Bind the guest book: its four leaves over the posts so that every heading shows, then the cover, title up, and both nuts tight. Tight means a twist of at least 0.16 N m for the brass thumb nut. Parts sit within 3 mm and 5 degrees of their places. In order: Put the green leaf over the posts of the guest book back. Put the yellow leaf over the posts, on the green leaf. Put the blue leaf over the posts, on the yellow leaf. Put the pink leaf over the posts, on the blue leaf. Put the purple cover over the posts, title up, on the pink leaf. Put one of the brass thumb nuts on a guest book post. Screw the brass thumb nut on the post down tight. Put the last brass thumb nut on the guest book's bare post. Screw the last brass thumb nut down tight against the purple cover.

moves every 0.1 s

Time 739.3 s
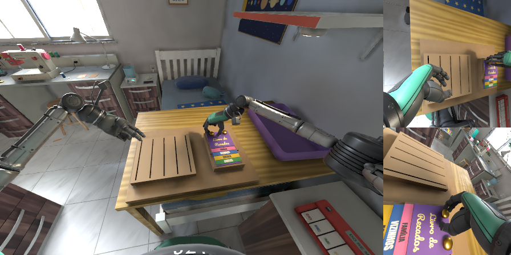C543 R529616367501600500403501524034t515522625i523572625m506571625r490541565l479539559e593559291 L451592335582545464511427433021t511463624i521420625m504433625r490460566l478461559e391573255 E498541

R496499502500452501500
R495499501500457501500
R497499500500474500500
hold
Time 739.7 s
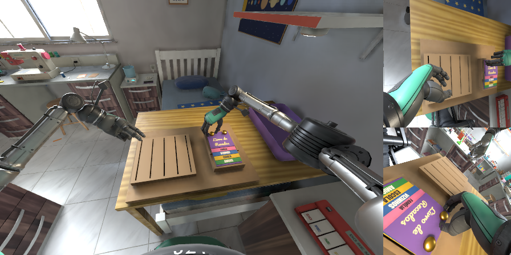C543 R527616367499600499405499468034t515522625i523571625m506571625r490540566l479539559e573557300 L451592335582545464511427433021t511463624i521420625m504433625r490460566l478461559e392573255 E498541

hold
hold
hold
R499500500500501500500t500504500i500497500m500497500
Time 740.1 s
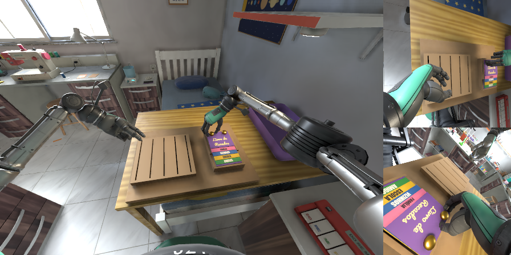C543 R527616367500600500406500467034t515522625i523571625m506571625r490540566l479539559e572556301 L451592335582545464511427433021t511463624i521420625m504433625r490460566l478461559e391573255 E498541

R499500499500502500500t500506500i500495500m500495500
R500500499500503500500i500495500
R501500499500505500500t500505500i500495500m500495500e510499498
R501500499500506500500t500505500i500495500m500495500
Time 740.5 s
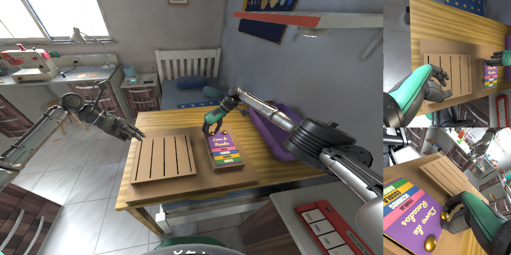C543 R527616367500600500404500471024t515528625i523566625m506566625r490540566l479539559e575557300 L451592335582545464511427433021t511463624i521420625m504433625r490460566l478461559e391573255 E498541

R501500500500507500500t500500499i500495500m500495500
R501500500500512500500i500500499m500495500
R502500500501518500500t500504499i500498499m500499499
R503500499501530500500t501511498i500497499m500499499r500500499l500500499
